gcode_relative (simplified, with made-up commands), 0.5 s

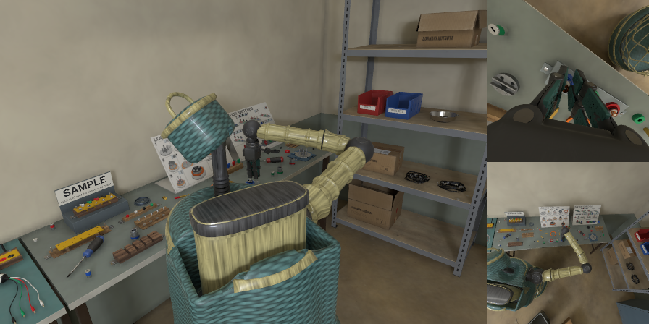R 611 -375 70, 0 0 -100, -61 79 0, 12. Base. Camera -663 253 735, 84 -38 -39, -43 -90 -6

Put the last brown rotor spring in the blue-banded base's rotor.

G91 G1 X4.3 Y5.4 Z-5.7 A0.0 B0.0 C0.0 S8.8
